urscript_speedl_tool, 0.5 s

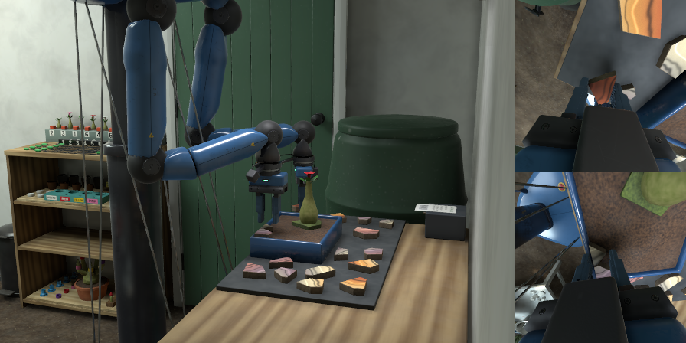R 25 447 1540, 0 100 0, 95 0 -30, 31. L 139 484 1827, 0 100 1, 1 1 -100, 40. Base. Camera 546, 0 20 98, 100 1 0

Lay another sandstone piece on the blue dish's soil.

speedl(in_tool([-0.020, 0.160, -0.006, -0.07, -0.22, -1.10]), a=5) # right
rq_move(71) # right
speedl(in_tool([-0.100, 0.208, -0.104, 0.00, 0.01, -1.03]), a=5) # left
rq_move(174) # left
set_base([0.000, 0.000, 0.000])
